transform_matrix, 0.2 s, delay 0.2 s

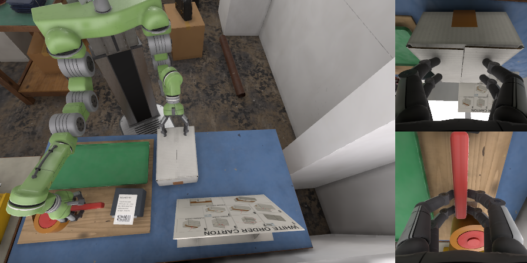R 634 -408 889, 1 2 -100, 94 -35 0, 15, tips 18 -16 145, 18 15 146, -18 15 146, -18 -17 146. L 508 84 930, 55 -23 -80, 38 92 0, 79, tips 19 48 147, 18 -47 146, -18 -48 147, -18 48 147. Base. Camera 909 -50 1713, -40 26 -88, 46 89 5
right matrix: 0.354 0.935 0.008 0.634 0.935 -0.354 0.025 -0.408 0.026 -0.001 -1.000 0.889; gripper: 0.015; thumb: 0.018 -0.016 0.145; index: 0.018 0.015 0.146; middle: -0.018 0.015 0.146; ring: -0.018 -0.017 0.146
left matrix: -0.742 0.381 0.552 0.508 0.303 0.925 -0.231 0.084 -0.598 -0.004 -0.801 0.930; gripper: 0.079; thumb: 0.019 0.048 0.147; index: 0.018 -0.047 0.146; middle: -0.018 -0.048 0.147; ring: -0.018 0.048 0.147
base: 0.000 0.000 0.000

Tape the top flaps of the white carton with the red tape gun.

right matrix: 0.345 0.934 0.094 0.647 0.910 -0.357 0.211 -0.352 0.230 0.013 -0.973 0.967; gripper: 0.001; thumb: 0.018 0.011 0.131; index: 0.018 -0.025 0.120; middle: -0.018 -0.024 0.120; ring: -0.018 0.025 0.119
left matrix: -0.743 0.386 0.547 0.509 0.311 0.923 -0.228 0.083 -0.593 0.001 -0.805 0.919; gripper: 0.096; thumb: 0.020 0.053 0.146; index: 0.018 -0.059 0.147
